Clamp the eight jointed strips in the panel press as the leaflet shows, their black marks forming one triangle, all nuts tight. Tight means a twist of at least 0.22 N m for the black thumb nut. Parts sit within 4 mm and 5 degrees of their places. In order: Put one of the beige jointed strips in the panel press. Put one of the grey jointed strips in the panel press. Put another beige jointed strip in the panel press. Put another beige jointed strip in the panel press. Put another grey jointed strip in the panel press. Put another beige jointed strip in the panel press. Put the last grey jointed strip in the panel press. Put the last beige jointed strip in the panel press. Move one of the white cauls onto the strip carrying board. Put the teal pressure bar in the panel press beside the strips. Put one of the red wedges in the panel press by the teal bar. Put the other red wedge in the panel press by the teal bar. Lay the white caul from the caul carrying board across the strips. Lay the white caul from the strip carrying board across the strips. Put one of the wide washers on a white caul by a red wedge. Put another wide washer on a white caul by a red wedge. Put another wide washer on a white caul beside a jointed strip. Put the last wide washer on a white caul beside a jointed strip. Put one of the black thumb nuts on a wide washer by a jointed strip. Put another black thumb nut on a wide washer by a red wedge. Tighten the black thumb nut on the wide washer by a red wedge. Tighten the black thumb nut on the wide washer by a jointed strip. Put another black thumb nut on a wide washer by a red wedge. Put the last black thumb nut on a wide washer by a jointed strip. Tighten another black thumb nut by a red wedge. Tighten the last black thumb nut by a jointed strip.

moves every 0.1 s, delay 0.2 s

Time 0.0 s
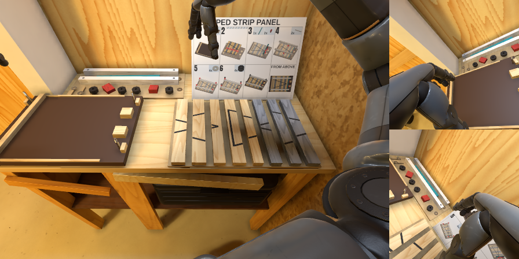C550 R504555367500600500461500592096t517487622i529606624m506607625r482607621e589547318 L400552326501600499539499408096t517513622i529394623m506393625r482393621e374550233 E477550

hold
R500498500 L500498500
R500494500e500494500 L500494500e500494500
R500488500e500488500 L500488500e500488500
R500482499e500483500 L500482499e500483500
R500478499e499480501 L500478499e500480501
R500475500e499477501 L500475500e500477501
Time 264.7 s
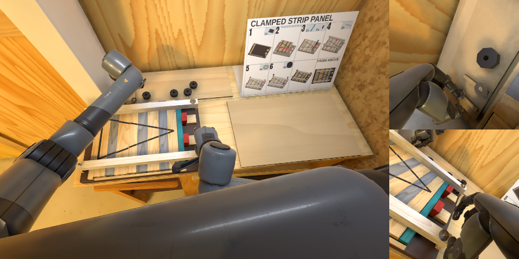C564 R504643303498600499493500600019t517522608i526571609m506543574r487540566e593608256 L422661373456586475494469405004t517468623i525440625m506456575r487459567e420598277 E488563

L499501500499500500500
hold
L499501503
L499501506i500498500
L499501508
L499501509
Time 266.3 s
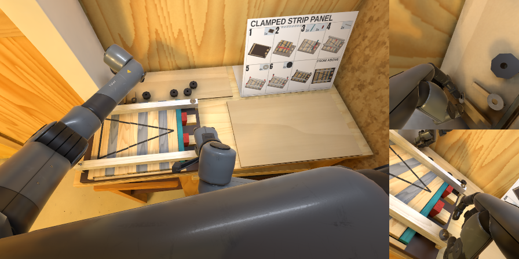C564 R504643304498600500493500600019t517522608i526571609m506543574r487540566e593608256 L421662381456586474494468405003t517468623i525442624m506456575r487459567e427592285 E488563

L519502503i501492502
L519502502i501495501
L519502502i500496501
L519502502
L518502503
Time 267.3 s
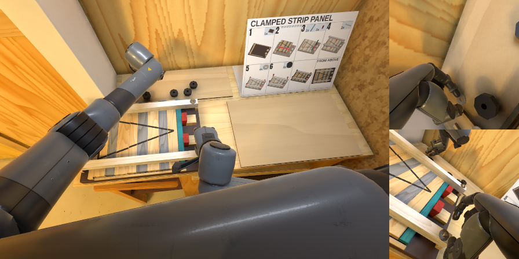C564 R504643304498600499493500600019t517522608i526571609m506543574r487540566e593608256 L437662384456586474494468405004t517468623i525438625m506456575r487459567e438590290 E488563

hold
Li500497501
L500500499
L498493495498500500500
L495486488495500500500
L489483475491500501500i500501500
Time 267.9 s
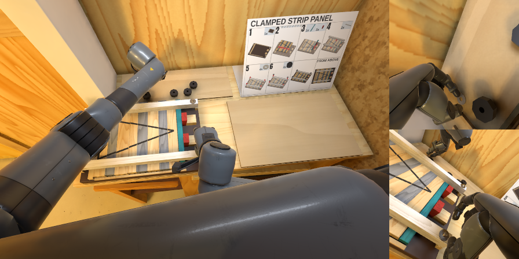C564 R504643304498600499493500600019t517522608i526571609m506543574r487540566e593608256 L439662384456586474494469405005t517468623i525438625m506456575r487459567e439589290 E488563

L485485464487500501500i500503499
L486492467487500501500
L490499477490499501500
L495502488
L499501497498500500500
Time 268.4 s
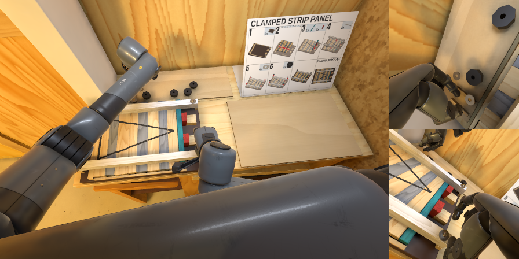C564 R504643303498600499493500600019t517522608i526571609m506543574r487540566e593608256 L434655372456581463494455411005t517468623i525438625m506456575r487459567e429595283 E488563

hold
hold
hold
L500502500
L500505500
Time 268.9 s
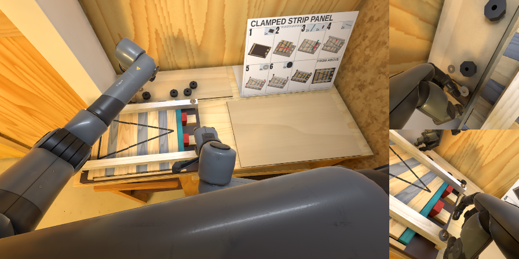C564 R504643303498600499493500600019t517522608i526571609m506543574r487540566e593608256 L432656367455578457494449414004t517468623i525438625m506456575r487459567e428595282 E488563

L501506500
L501506500
L500505500
L500504500
L500503500
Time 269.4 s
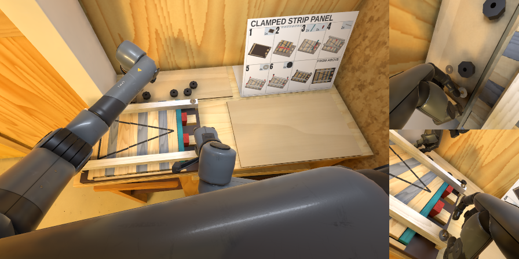C564 R504643303498600499493500600019t517522608i526571609m506543574r487540566e593608256 L433658367455578457494449414004t517468623i525438625m506456575r487459567e429595283 E488563

L500503500
L500503500
L500503500
L500502500
L500503499
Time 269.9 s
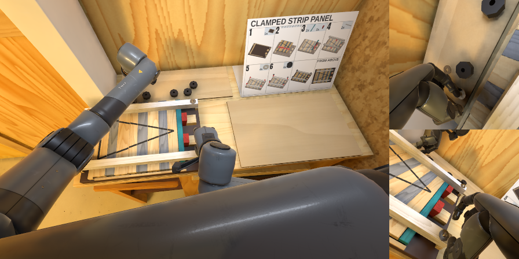C564 R504643303498600499493500600019t517522608i526571609m506543574r487540566e593608256 L433660367455578457494449414004t517468623i525438625m506456575r487459567e429596283 E488563

L500500500
Li500498501
hold
Li500498501
hold
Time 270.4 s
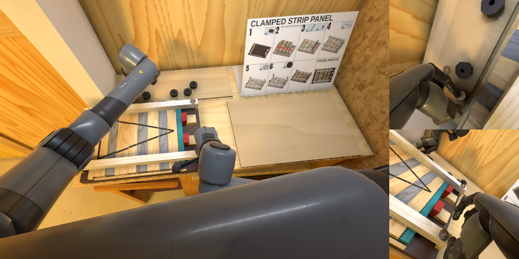C564 R504643303498600499493500600019t517522608i526571609m506543574r487540566e593608256 L433660368455578457494449414004t517468623i525440624m506456575r487459567e429595283 E488563

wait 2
L499501499
Li500498500
hold
L498501503
L498501507
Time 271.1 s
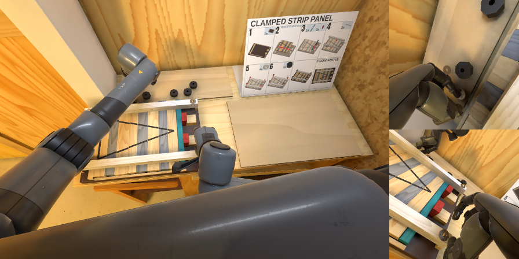C564 R504643303498600499493500600019t517522608i526571609m506543574r487540566e593608256 L433660367455579457494450414004t517468623i525439625m506456575r487459567e429596283 E488563

L499501512500500499500i500497501
L500501516
L500501519
L500501518i501496501
L500500515501500500500i501495501
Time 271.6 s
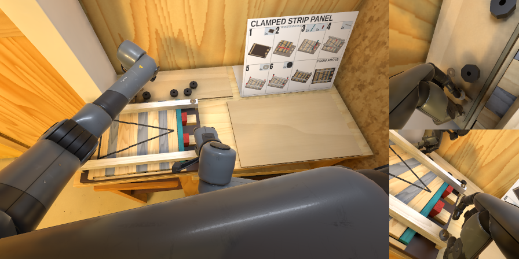C564 R504643304498600500493500600019t517522608i526571609m506543574r487540566e593608256 L432660371456579457494449414004t517468623i525440624m506456575r487459567e433591288 E488563

L499501512503500500500
L499503509504500500500i501495501
L499504506504500500500
L499504505503500500500i501494502
L499504505503500500500i500497501
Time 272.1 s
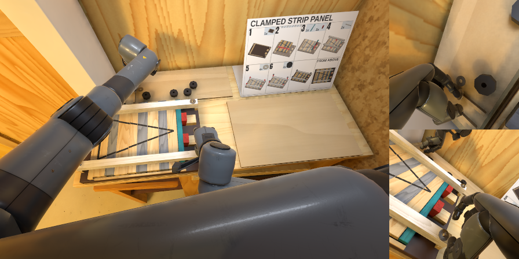C564 R504643303498600499493500600019t517522608i526571609m506543574r487540566e593608256 L432661379456580458494451413004t517468623i525440624m506456575r487459567e443583294 E488563

L500503505504500500500
L499504505504500500500
L498503504503500500500i501493502
L499503505503500500500
L499503509506500499500i501492502
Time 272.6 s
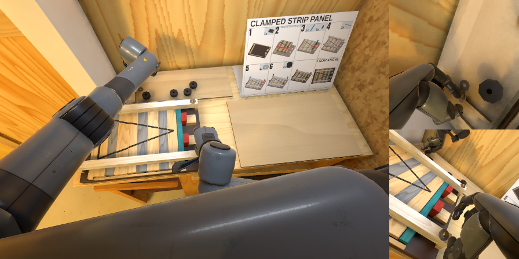C564 R504643304498600500493500600019t517522608i526571609m506543574r487540566e593608256 L432662383456582464494458410003t517468623i525441624m506456575r487459567e443583294 E488563

L499502512508500499500
L499502509507500500500
L499502505504500500500i500498500
hold
Li500498501
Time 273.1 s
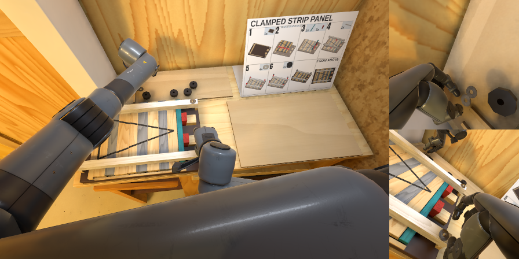C564 R504643303498600499493500600019t517522608i526571609m506543574r487540566e593608256 L431663387457586473494467406005t517468623i525437625m506456575r487459567e442584294 E488563

hold
hold
L500494500502499497500i500498501
L499487499504496494500
L496487499508493489500i500501499
L496492498512491484500i500502499
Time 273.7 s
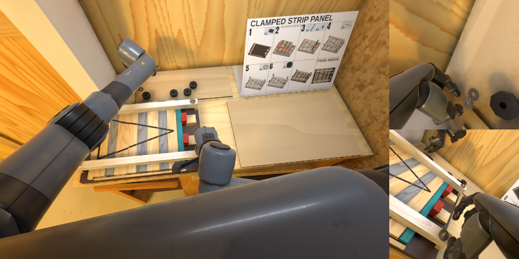C564 R504643303498600499493500600019t517522608i526571609m506543574r487540566e593608256 L431661388460588475494471405005t517468623i525437626m506456575r487459567e439586292 E488563

L496495497514490481500
L497495498514490481500
L498496498512491484500
L498498499509492487500
L498499499505495493500
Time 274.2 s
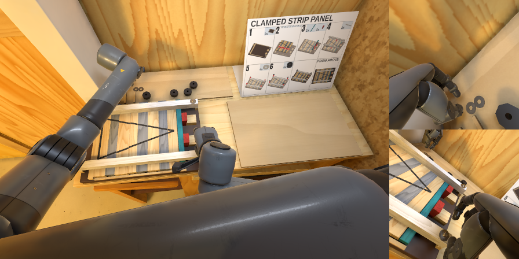C564 R504643304498600499493500600019t517522608i526571609m506543574r487540566e593608256 L431658388489599491504491400005t517468623i525438625m506456575r487459567e425597280 E488563

hold
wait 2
Lt500502501i500498501
Lt499511502i501487502
Lt499526502i502472502
Lt500536500i503463499
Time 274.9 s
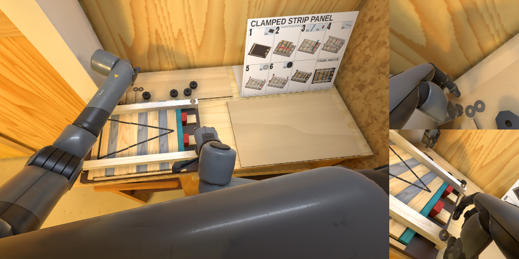C564 R504643303498600499493500600019t517522608i526571609m506543574r487540566e593608256 L431657387501600499511499401005t517468623i525438625m506456575r487459567e423601275 E488563

Lt501534496i503469496
Lt501522496
hold
hold
hold
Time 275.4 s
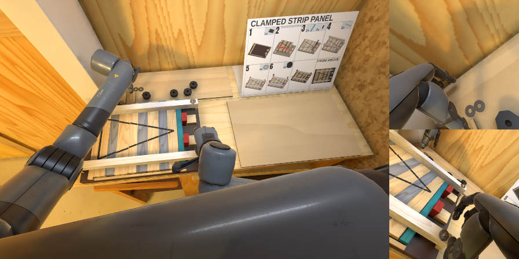C564 R504643303498600499493500600019t517522608i526571609m506543574r487540566e593608256 L431657387501600499511499401066t517510623i529398625m506456575r487459567e423601275 E488563

L508506497500499499500t500492502i500505501
L515513493500498499500t500489502i499510501
L516517492500498500500t500489501i499510500
L513516494501498500500t500490499i500507499
L507510497t500490494i500506494
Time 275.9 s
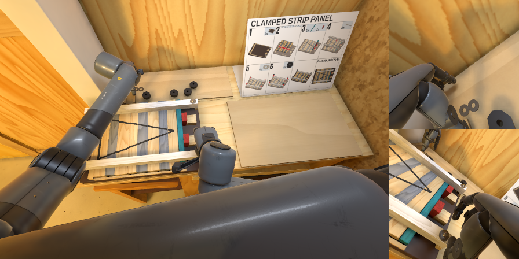C564 R504643303498600499493500600019t517522608i526571609m506543574r487540566e593608256 L433659386501600499512499401064t517509623i528401626m506456575r487459567e425602274 E488563

Lt500488487i499510488
L500500500t500488485i499511484
Lt500490489i499510489
Lt500492496i500506496
Li500505499m500500499r500500499
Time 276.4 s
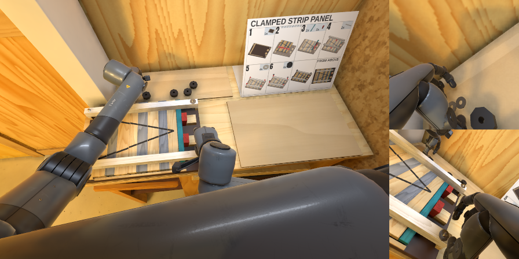C564 R504643303498600499493500600019t517522608i526571609m506543574r487540566e593608256 L437664384502600500515499401033t517488613i527420614m506456575r487459567e427604272 E488563

Lt500497499m500501500r500501500
Lt500495498i499506497m500500499
Lt501488496i499512495m500500497r500500498
Lt500501500i500501500m500499500r500499500
Lt500496499i499505499m500500499r500499499
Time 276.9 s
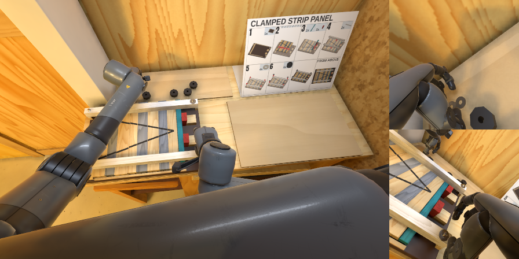C564 R504643303498600499493500600019t517522608i526571609m506543574r487540566e593608256 L437664384502600500515499401021t517480608i526427609m506457575r487460566e427604272 E488563

Lt499506502i500494503m500500502r500500502
hold
Lt500504501
hold
hold
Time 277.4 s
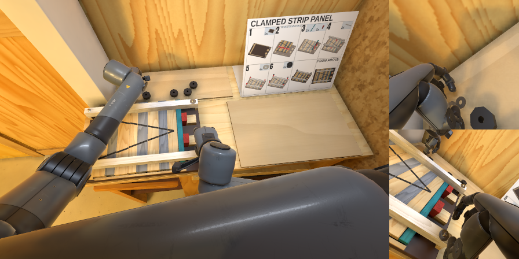C564 R504643303498600499493500600019t517522608i526571609m506543574r487540566e593608256 L437664384502600500515499401015t517476607i526432608m506456574r487460566e427604272 E488563

hold
L500502500
L500505500
L500506501
L500506501500500501500
L500505500
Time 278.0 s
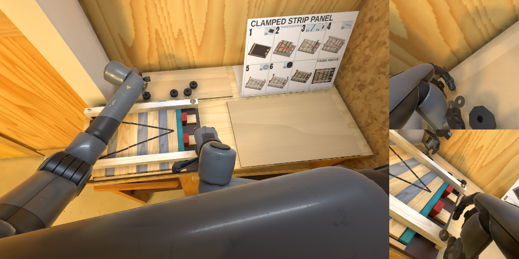C564 R504643303498600499493500600019t517522608i526571609m506543574r487540566e593608256 L437666384502600500515499401019t517478608i526429609m506456575r487460567e427604273 E488563

L500506499
L500505499
L500504500
L500503500
L500502500
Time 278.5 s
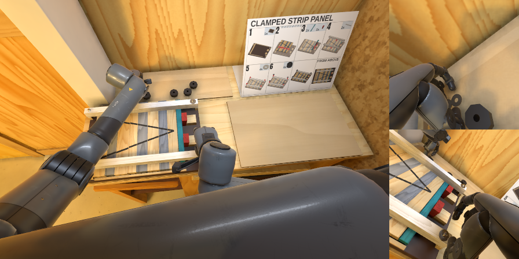C564 R504643303498600499493500600019t517522608i526571609m506543574r487540566e593608256 L437668384501600500515499401019t517478608i526429609m506456575r487460567e428604273 E488563

L500502500
L500500500
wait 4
Li500499500
hold
hold
L500501500e496498501
hold
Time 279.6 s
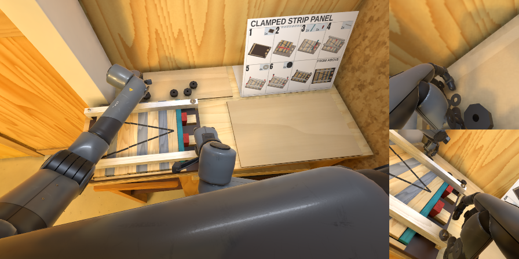C564 R504643303498600499493500600019t517522608i526571609m506543574r487540566e593608256 L437669385501600500515499401020t517479607i526429609m506456575r487460567e428604273 E488563

Lt500498500i500502500
Lt500495500i500504500
Li500505500
Li500504500
Li500504500
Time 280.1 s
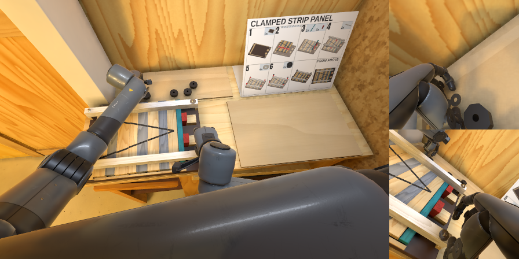C564 R504643303498600499493500600019t517522608i526571609m506543574r487540566e593608256 L437669385501600500515500401017t517477607i526431609m506456575r487460567e427603274 E488563

Lt500499500i500504500
Lt500498500i500504500
Lt500497500i500504500
Lt500496500i500504500
Lt499500500i500500501
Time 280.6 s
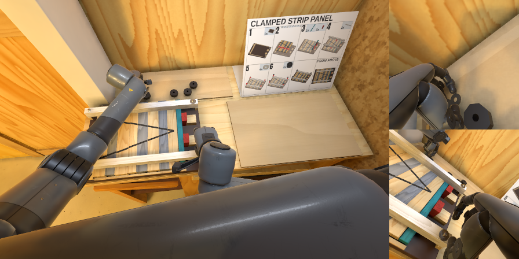C564 R504643303498600499493500600019t517522608i526571609m506543574r487540566e593608256 L437669385501600500515499401010t518473607i525437608m506456575r487460567e427603274 E488563

Lt500499499i500502499m500500499r500500499
Lt501497499i500503498m500500497r500500497
Lt501497499
L502499500t501496499i500504498m500500497r500500497
L503496500m500500497r500500497
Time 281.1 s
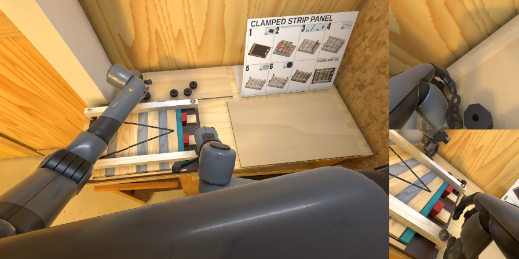C564 R504643303498600499493500600019t517522608i526571609m506543574r487540566e593608256 L437669385501600500515500401009t517472607i525438609m506456574r487460566e427603274 E488563

L503492500m500500497r500500497
L501488499m500500497r500500497
L501476495500498499500
L503466487499494499500m500500497r500499497
L508469467499485500500
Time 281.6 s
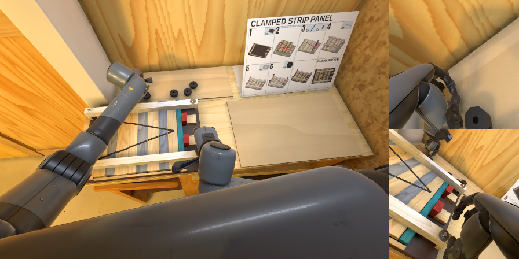C564 R504643303498600499493500600019t517522608i526571609m506543574r487540566e593608256 L438666384501600500515500401008t517472608i525438609m506456569r487460561e427604273 E488563

L512479446499476501500
L510486437500471500500i500504499m500499499r500499499
L504489438500469500500t500498499i500502500e503517461
L489491448499468500500t499501501i500499502m500500508r500501508e497509472
L484495472498479501500t499497502i499503502m500501509r500502509
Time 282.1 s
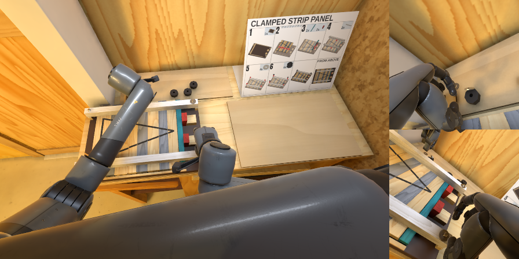C564 R504643303498600499493501600019t517522608i526571609m506543574r487540566e593608256 L442652364502600500545499411003t518469606i525442607m506456566r487458558e428614256 E488563

L491499492t500496501
Lt500495500i500505500m500500503
Lt500495500i499505500
L501499499500499500500t500496500
Lt500496500
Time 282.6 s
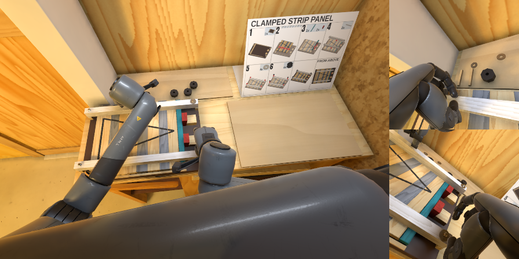C564 R504643303498600499493501600019t517522608i526571609m506543574r487540566e594608255 L439650350501600499570499429000t517465608i525446609m506456574r487460567e427616248 E488563

L499500500500500500500t500496500
Lt500500499i500502499
Lt501498498i500504497m500500499r500500499
L501492502500501500500t501500499i500501498
L503480505500503500500t500507501i501491500
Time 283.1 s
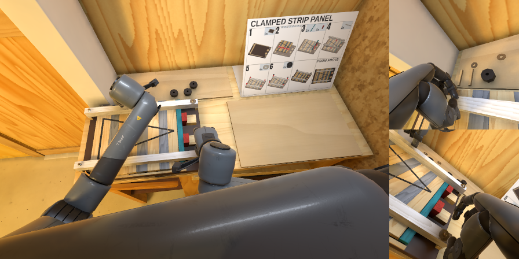C564 R504643303498600499493500600019t517522608i526571609m506543574r487540566e593608256 L439650350501600499570499429000t517461608i524449610m506456575r487460567e427616248 E488563

L507486519500509500500t500515501i502482501m500500501r500500501
L512507538500517500500t500517502i502481501r500500501
L516522550500522500500t500512501
L517526554501523500500t500505500
L517526553501523500500t500501499
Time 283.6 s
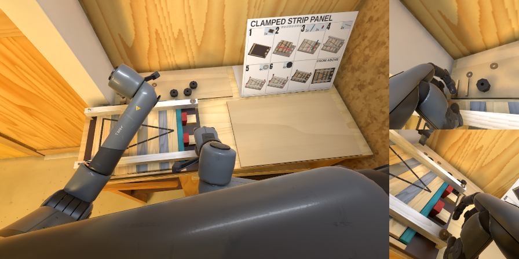C564 R504643304498600500493500600019t517522608i526571609m506543574r487540566e593608256 L441646359501600499560499420012t517473608i526434609m506456575r487460567e427614256 E488563

L519526551501524499500e503473542
L515524543502520499500e503472539
L508521531502514500500
L505514518501508499500
L502506507501503499500
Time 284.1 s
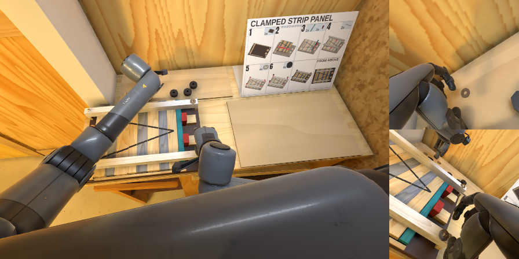C564 R504643303498600500493500600019t517522608i526571609m506543574r487540566e593608256 L451661386500600498522498402019t517478608i526429609m506456575r487460567e429601277 E488563

hold
L500500499
hold
L500502500
L501504501
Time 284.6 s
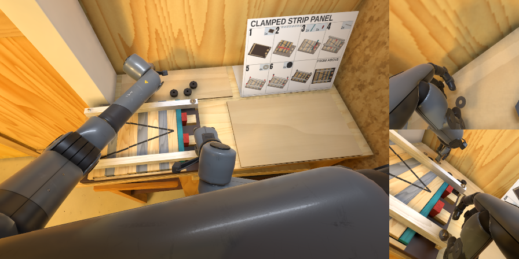C564 R504643304498600499493500600019t517522608i526571609m506543574r487540566e593608256 L452664391501600499515499401019t517478608i526429609m506456575r487460567e432598282 E488563

L501505501
L500505500
L500505499
L500506500
L500506500
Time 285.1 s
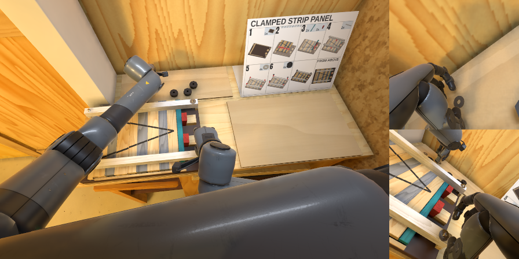C564 R504643303498600499493500600019t517522608i526571609m506543574r487540566e593608256 L452666391501600499515499401019t517478608i526429609m506456575r487460567e433598282 E488563

L500504500
L500503500
L500502500
L500500500
hold
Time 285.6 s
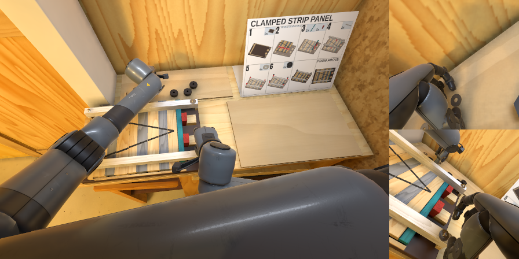C564 R504643303498600499493500600019t517522608i526571609m506543574r487540566e593608256 L452669391501600499515499401019t517478608i526429609m506456575r487460567e435597282 E488563

L500500500
hold
hold
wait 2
L500500499
L500501499
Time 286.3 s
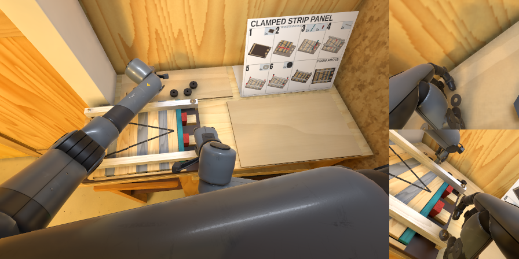C564 R504643303498600499493500600019t517522608i526571609m506543574r487540566e593608256 L452669391501600499515499401019t517478608i526429609m506456575r487460567e435597282 E488563

L500501499501501500500
Lt500497500i500503500
L500501500500500500500t500495500i500505500
hold
Li500505500
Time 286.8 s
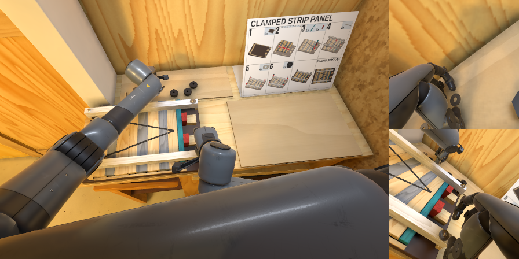C564 R504643304498600499493500600019t517522608i526571609m506543574r487540566e593608256 L452669391501600500514500401017t517477608i526430609m506456575r487460567e434598282 E488563

Li500505500
Lt500499500i500505500
Lt500498500i500505500
Lt500497500i500505500
Lt500501500i500501500
